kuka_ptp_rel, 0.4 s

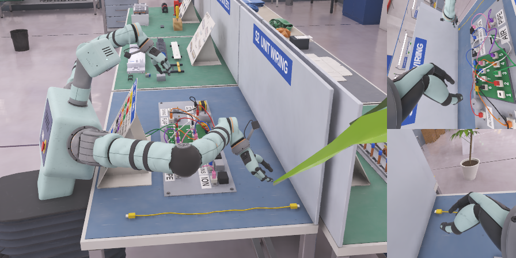R joints 93 73 -73 99 92 -123 -131, 652 -380 898, 77 -16 -61, -43 -84 -33, 17, tips 13 19 104, 13 60 105, 5 37 62. L joints 108 98 -51 122 128 -82 16, 489 238 1082, 37 19 -91, -53 85 -3, 17, tips 12 -19 104, 13 -60 105, 5 -36 62. Torso joints 119. Base. Camera -16 -1516 1660, 31 86 -42, 94 -34 -2

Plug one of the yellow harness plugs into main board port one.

R: PTP_REL {A1 -7.28, A2 0.25, A3 -3.11, A4 -5.44, A5 -21.31, A6 11.91, A7 -20.89}
R: GRIP(17.0)
L: PTP_REL {A1 -0.03, A2 0.05, A3 0.01, A4 0.01, A5 0.01, A6 0.05, A7 -0.06}
L: GRIP(17.1)
